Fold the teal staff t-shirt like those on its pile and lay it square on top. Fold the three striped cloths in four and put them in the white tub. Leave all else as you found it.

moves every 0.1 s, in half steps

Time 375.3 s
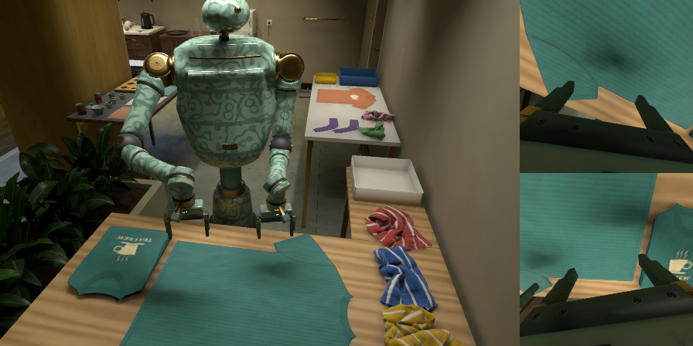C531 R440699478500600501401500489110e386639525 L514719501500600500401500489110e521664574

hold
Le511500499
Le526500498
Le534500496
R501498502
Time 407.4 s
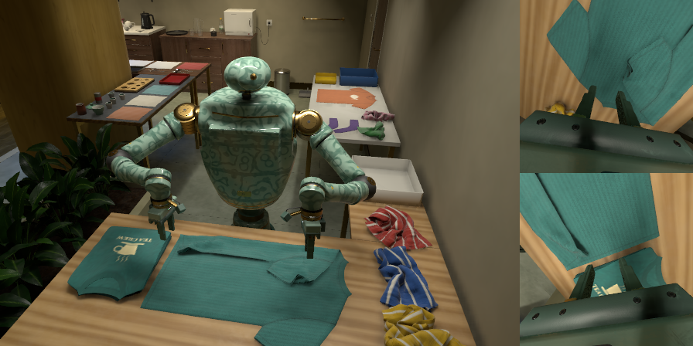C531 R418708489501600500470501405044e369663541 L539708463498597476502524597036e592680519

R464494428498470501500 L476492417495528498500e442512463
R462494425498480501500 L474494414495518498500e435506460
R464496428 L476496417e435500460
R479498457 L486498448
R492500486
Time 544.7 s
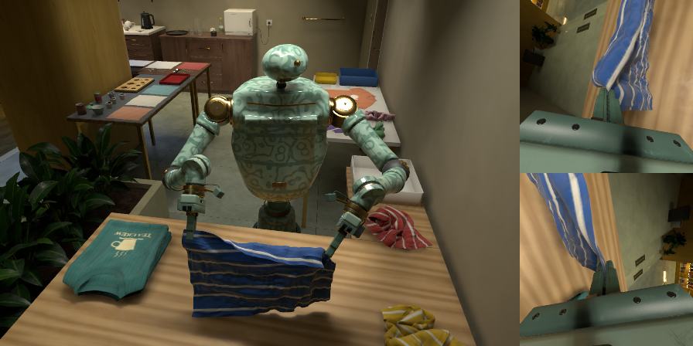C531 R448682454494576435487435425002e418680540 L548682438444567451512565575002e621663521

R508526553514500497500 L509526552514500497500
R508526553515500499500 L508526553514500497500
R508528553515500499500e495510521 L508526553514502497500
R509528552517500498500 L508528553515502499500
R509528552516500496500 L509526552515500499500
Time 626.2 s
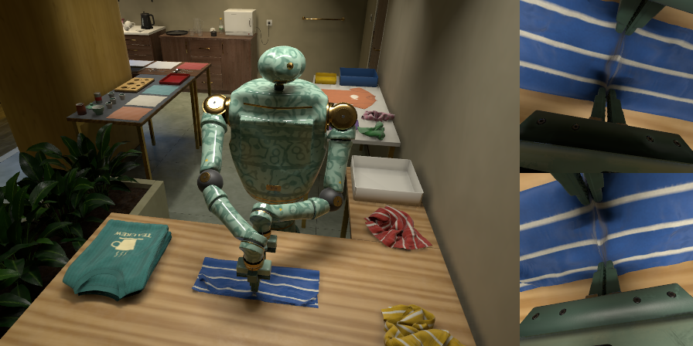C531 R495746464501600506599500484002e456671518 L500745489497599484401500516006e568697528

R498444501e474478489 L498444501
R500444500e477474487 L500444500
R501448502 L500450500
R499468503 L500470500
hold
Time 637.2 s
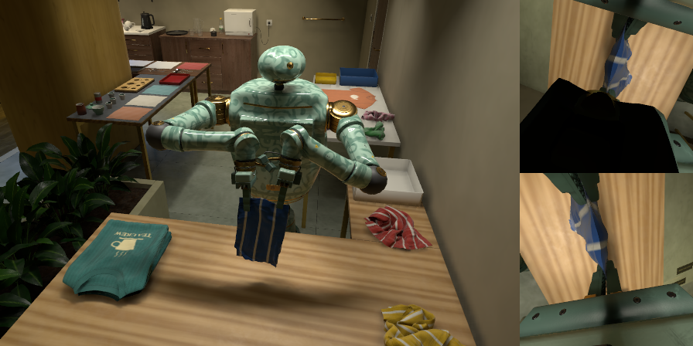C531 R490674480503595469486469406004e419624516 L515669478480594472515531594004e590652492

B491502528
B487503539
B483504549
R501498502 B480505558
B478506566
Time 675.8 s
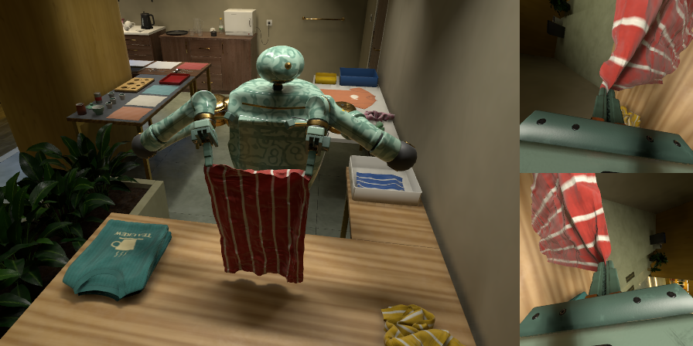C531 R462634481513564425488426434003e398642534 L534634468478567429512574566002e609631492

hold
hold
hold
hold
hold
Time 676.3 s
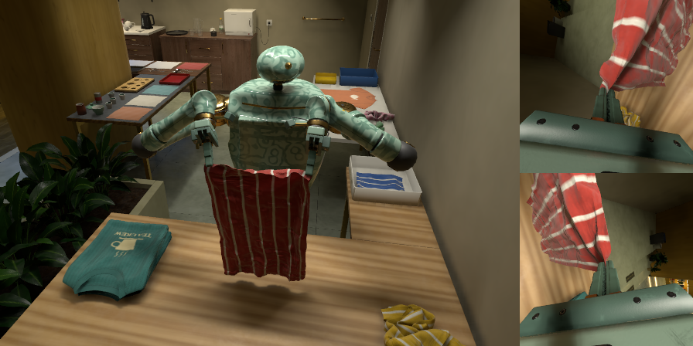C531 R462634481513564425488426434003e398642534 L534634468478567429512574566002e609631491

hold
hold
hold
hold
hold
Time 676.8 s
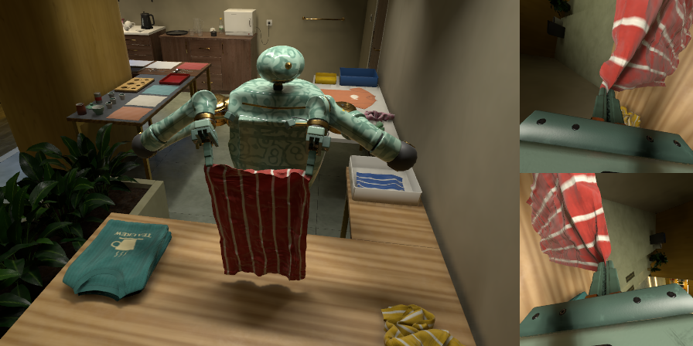C531 R462634481513564425488426434003e398642534 L535634468478567429512574566002e609631491

hold
hold
hold
hold
hold
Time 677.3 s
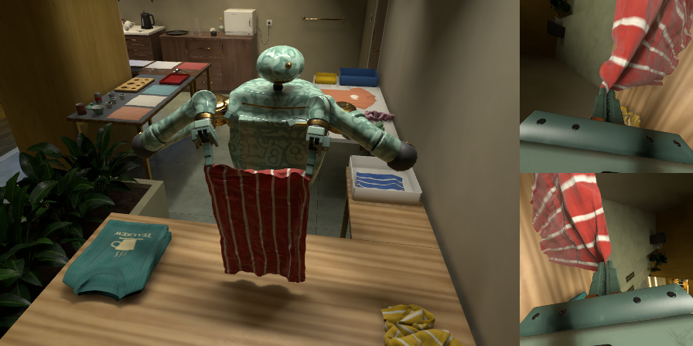C531 R462634481513564425488426434003e398642534 L535634468478567429512574566002e609631491

hold
hold
hold
hold
hold
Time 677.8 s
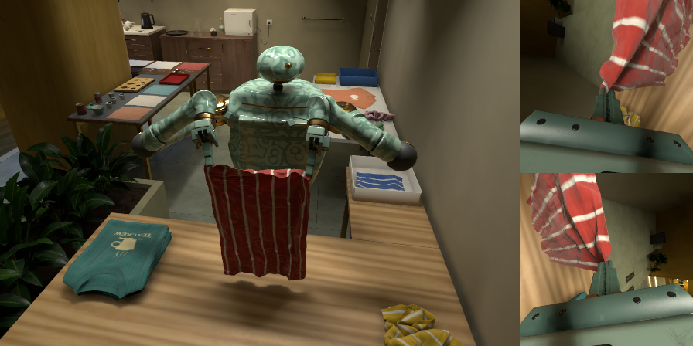C531 R462634481513564425488426434003e398642534 L535634468478567429512574566002e609631491

hold
hold
hold
hold
hold
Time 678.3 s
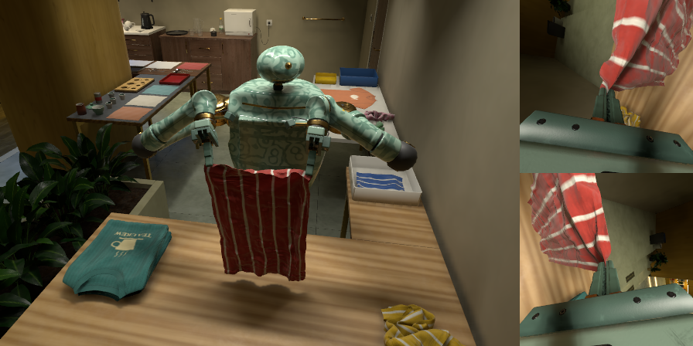C531 R462634481513564425488426434003e398642534 L535634468478567429512574566002e609631491

hold
hold
hold
hold
R496496475 L500496475
R493492449 L502494449501502502500
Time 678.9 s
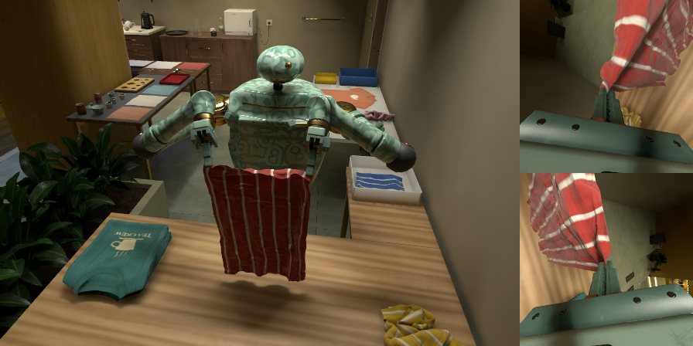C531 R461634477513564425488426434003e399643533 L535634465478567429512574566002e608632491

R491494437 L502496436
R491496437500498500500e529526478 L500496436499502503500e478548496
R490496439e531526477 L497496440e471546497
R489496440e530520480 L497496440497500504500
R489498440498500501500e528516480 L496498441
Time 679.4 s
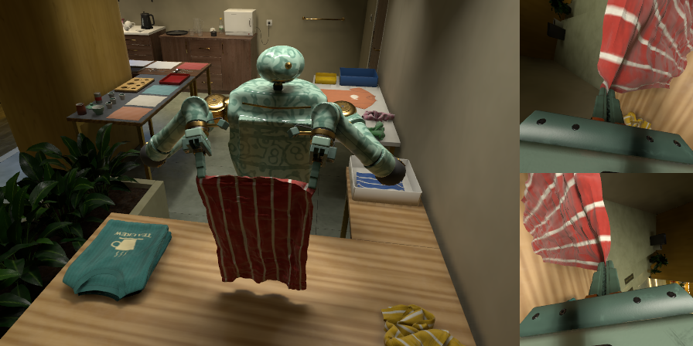C531 R459633460514565425489426433003e406648528 L534633447475567430511574567002e602644491

R490498439e530514480 L495500439499502503500
R490500435 L492500434
R488500431 L490502430
R487504430 L489506429
R487508430498500501500 L487508430
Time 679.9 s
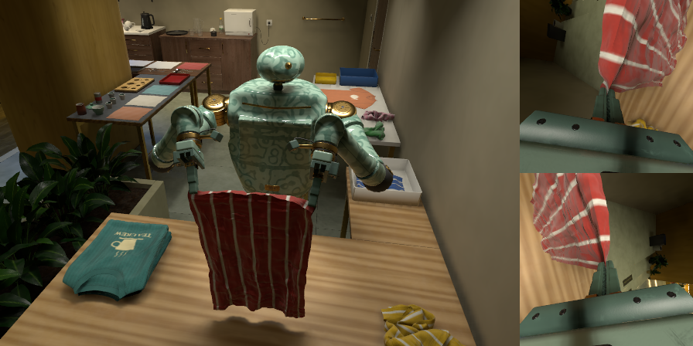C531 R456634442514565426489426433003e415650522 L531635429474567431511573567002e593649489

R489514438 L489512442
R492518455 L494518460
R495528482500502500500e512520501 L500532487500500500500
R501540506502500499500 L501544511504500498500
R503548523506500499500 L505546527506498499500
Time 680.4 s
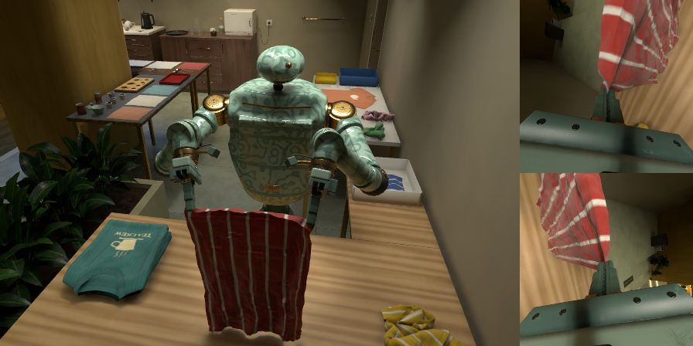C531 R455643435515566426489427432003e419654521 L530643423475568431511573568002e590653490

R504548537509500500500 L506544537509500500500
R508540548509500500500 L508538548511500499500e516526514
R510532556511500499500 L508532557512500496500
R511528562512500498500 L509526563512500496500
R509528563512500498500 L510526565512500498500
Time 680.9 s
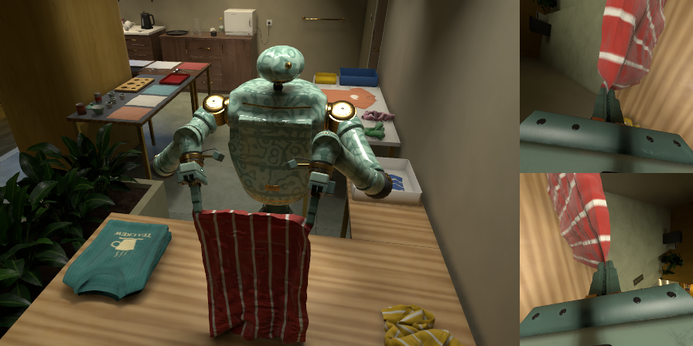C531 R457653449515573433488434426003e414659527 L533653437476574438512566574002e596658493

R509530563515500499500 L511528562515500499500
R510530561517500498500 L511532558519500497500
R509532559519500497500e480502518 L510532556519502497500
R509534559519500497500 L509532559519500497500
R509534559519500497500 L509532559519500497500
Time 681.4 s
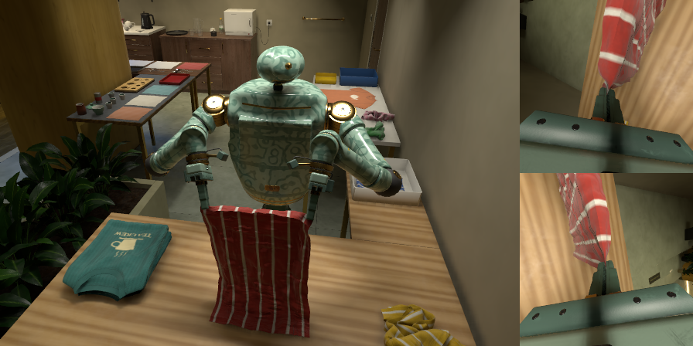C531 R460661465517581444486446417003e408660533 L535662453478583450513554583002e604658496

R509532559517500498500 L509532559519500497500e525494509
R509534559517500498500 L509532559517500498500e522498511
R511534558519500497500 L511534558517500498500e524496510
R510534556519500497500 L510534556519500497500e523496508
R508534557517500498500 L510534556519500497500
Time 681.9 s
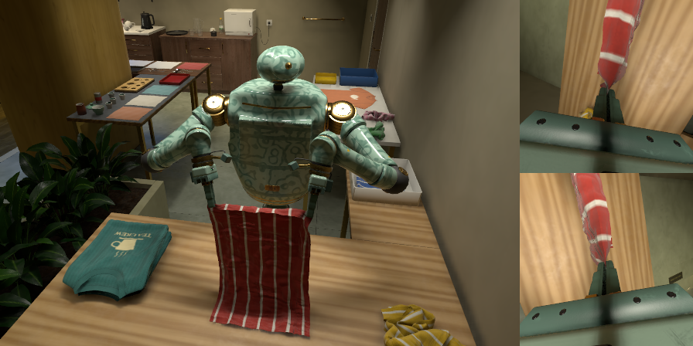C531 R462671480519588457485460410003e402660538 L538671468480591463514540591002e610657498

R508536557517500498500 L508534557519500497500
R510536556519500497500 L508534557519500497500
R510536556521498498500e489504517 L510534556519500497500
R510534556520498499500e492508518 L509534554519502497500
R507536555519500497500 L509536554519502497500
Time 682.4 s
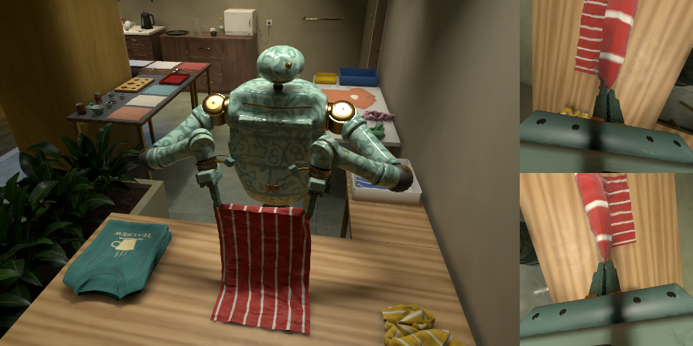C531 R465680495522594473485476404003e399661544 L540681483482596479516524596002e615657501

R507536555519500497500 L510536556519500497500
R510538556519500497500 L510536556519500497500e510516515
R509536554519500497500 L509536554519500497500e508520516
R510538556519500497500 L509536554519500497500e508518516
R509538554519500497500 L509536554519500497500e511518517
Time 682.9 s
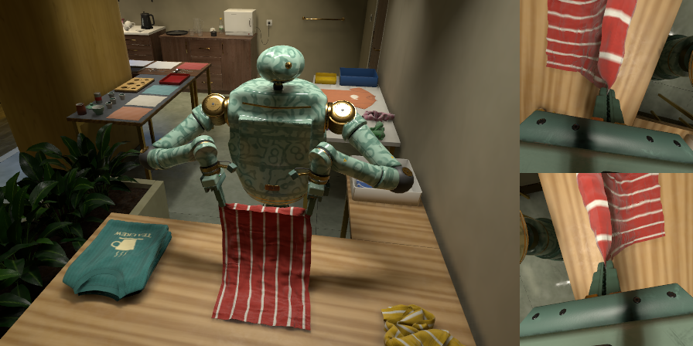C531 R467691510525596489484493402003e396664550 L542691498485599496516507598002e618661505

R509538554519500497500 L510538556519500497500
R509534550517500498500 L509534550519500497500
R505522531511500499500 L505522531
R501506511504500500500
hold
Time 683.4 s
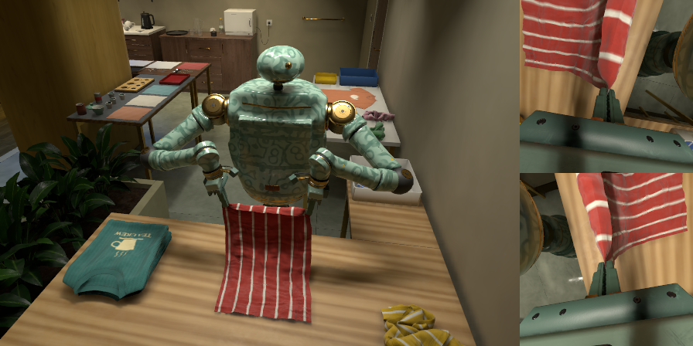C531 R468697518526596499483503401003e395666555 L544697506487599505516497599002e620664509

L500498500
hold
hold
hold
hold
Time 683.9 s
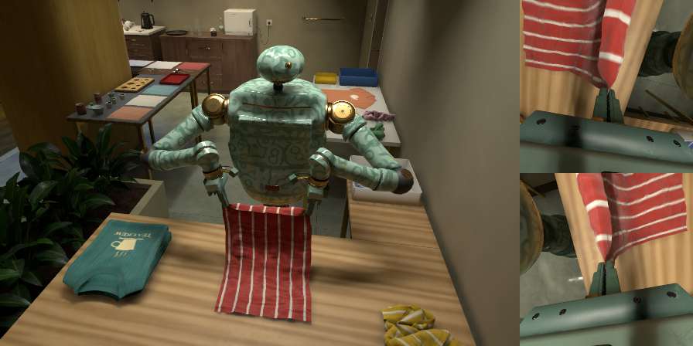C531 R468697518526597499484503401003e395666555 L544697506487599505516497599002e620664509

hold
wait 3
R502500517512498501500 L504500516512500498500
R506502533523498501500 L506502533522500495500
R506502537528500501500 L506502537526500493500
R506502537528500501500 L507500539528500492500
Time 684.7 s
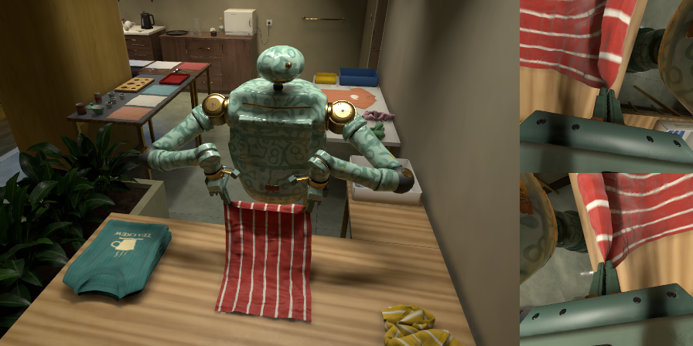C531 R470697525526596514484519403003e395664552 L545697512491597520516481597002e620663508

R506500540527498499500 L507500539528502492500
R505502536523498501500e505502493 L506502533523502492500
R501510502505500502500e507510496 L502510504505500497500
R497520470488500502500e510516502 L497518470486500503500e498520510
R495522453477500503500e511520503 L495524453477500503500e499524514
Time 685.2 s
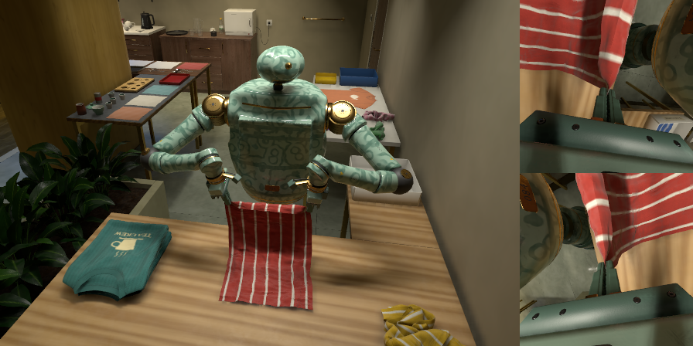C531 R470700525524595520485524404003e397665551 L545700513493597525516476596002e619664508

R495522448475500504500e514522504 L495524448475500504500e496522514
R494522446475500504500e514524504 L496522446475500504500e497524515
R495522444475500504500e516526505 L495522444475500504500
R495520439475500504500e518528504 L496522441474500502500
R496520437475500504500 L497520438474500502500
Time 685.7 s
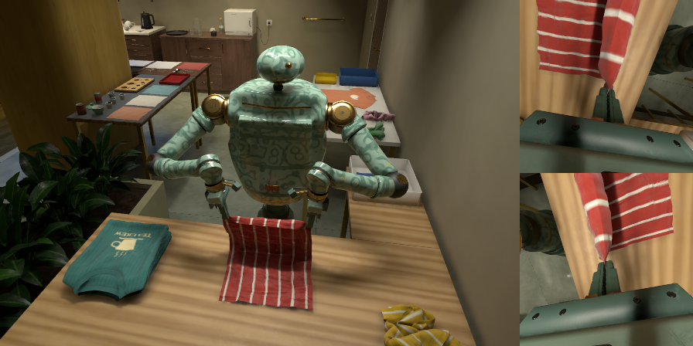C531 R469706510521598498484501401003e401672552 L544706498490599503516498599002e618670511

R496520437475502504500 L496520437475500504500
R497522438475502504500 L494522438475498504500
R496526441477500503500 L496526441477498503500
R494528442479500502500 L497528443480500504500
R495532444481500503500e529534512 L495532444480500504500
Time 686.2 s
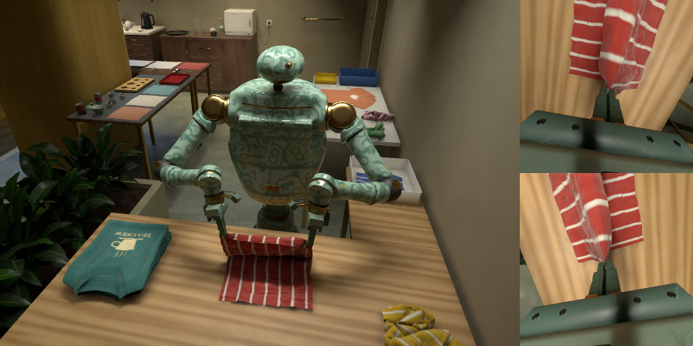C531 R467714493518596479484481403003e407679553 L543714481487598484516518597002e615678516

R495536444481500503500 L496538446481500503500
R496538446481500503500 L497540447483500502500e484532525
R496538450483500502500 L496538450483500502500
R496526468489500501500 L496524468488500502500
hold
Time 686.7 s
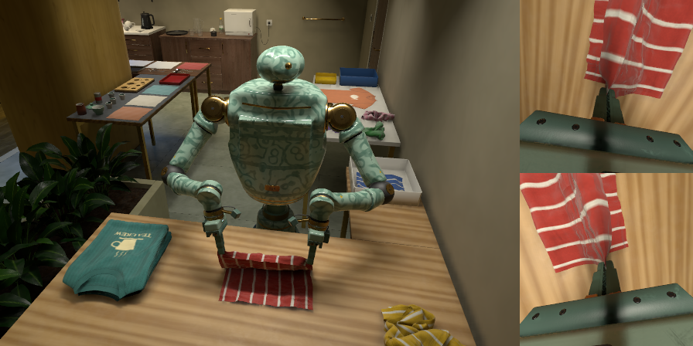C531 R466722482516593468485470406003e413686555 L542722470485595472515530594002e611684521

L500500500
R499498503498502501500
hold
hold
R502516478496500505500 L501518486495500498500
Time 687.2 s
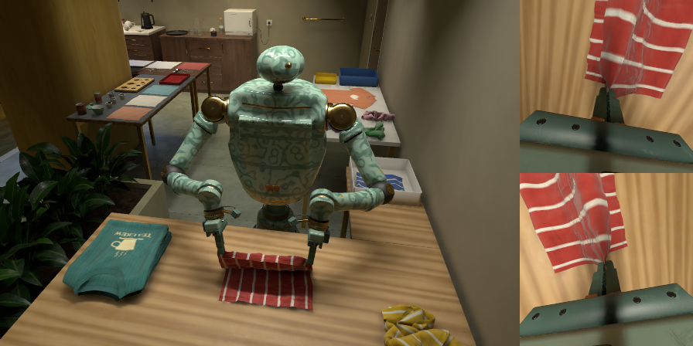C531 R466722482515593467485469406003e413686555 L542723469485595471515531594002e611685521

R505532459491502509500 L504536469489498497500
R506540452492504511500 L503546460487498498500
R504540452492504511500 L503544460487498498500
R502540453490504510500 L504544461489498497500
R502542453491502509500 L504546461492500498500
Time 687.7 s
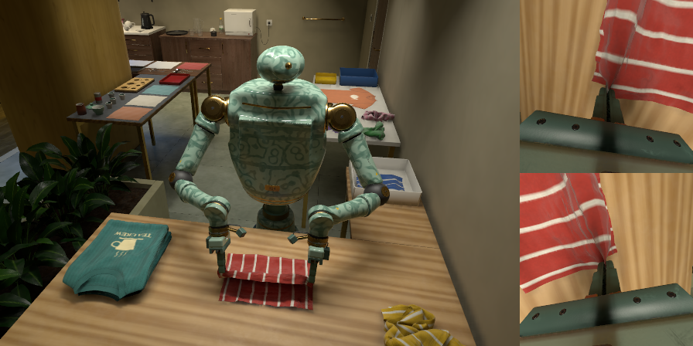C531 R467734469505591460485461409003e422689550 L543735459488592462515539591002e608687523

R504546452 L503548460
R504548452 L502548461
R502544465502502499500 L502540474504500500500
R501534481506500499500 L502528492509500500500
R503522496512500498500 L502520504514500497500
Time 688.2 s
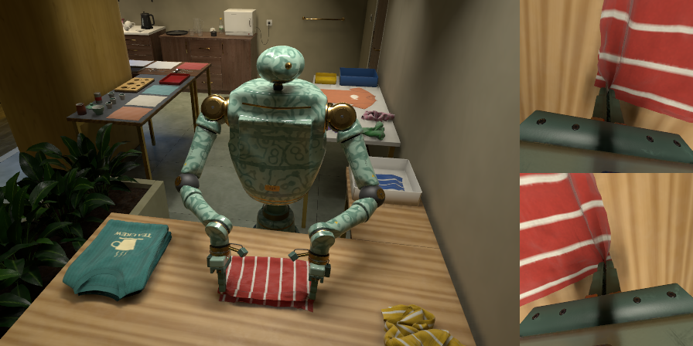C531 R468745460504593462485463408003e429689544 L543746453489593466515535592002e603688520

R503516505519500497500 L501514506519500497500
R501514506523500497500 L499510507523500497500
R501512506523500497500 L500510509523500497500
R502510508523500497500 L502508508520500496500
R502508508523500497500 L501508511520500496500
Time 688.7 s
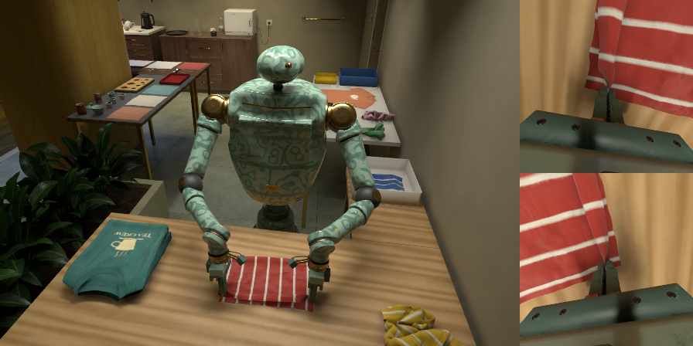C531 R468749462508598483484484403003e434687537 L544749454492599485516516597002e598687516

R502506508523500497500 L501506511523500497500
R501506506521500498500 L500506509523500497500
R499510503516500500500 L502506504515500494500
R499514503509500504500 L501510502506500494500
R498508501503500505500 L502510504503500496500
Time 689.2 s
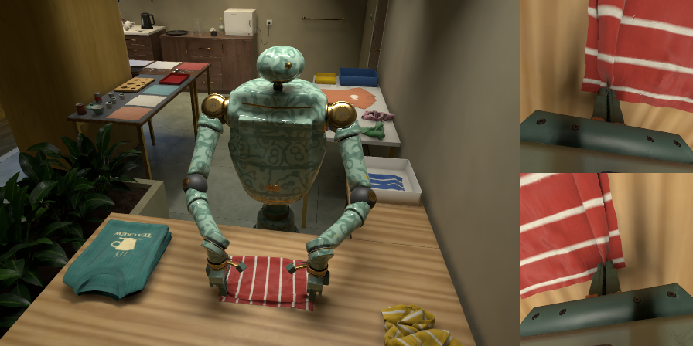C531 R468751463507600497484498401003e439683531 L544750456496600499516502599002e592685511

R500504500
R500502500501500502500
hold
hold
R499502498500500500507 L502506499500498500510
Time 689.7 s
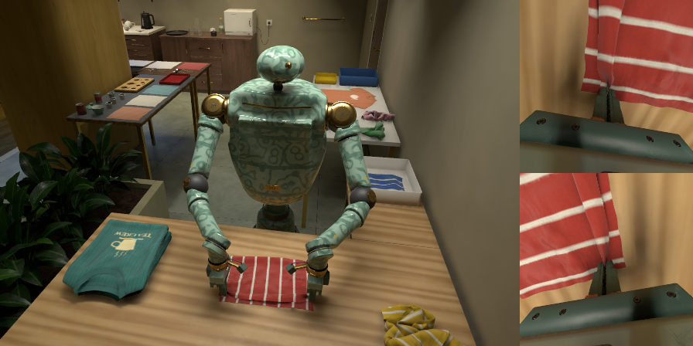C531 R468751463506600497484498401003e440683531 L544750456496600499516502599002e592685511

R499502494500502500513 L500506496500498500518
R500502491 L500504491500500500500
R498502492499500498507 L498498488500500500508
R498502492 L497500490500500500500
R498502492500500500507 L497500490500500500509
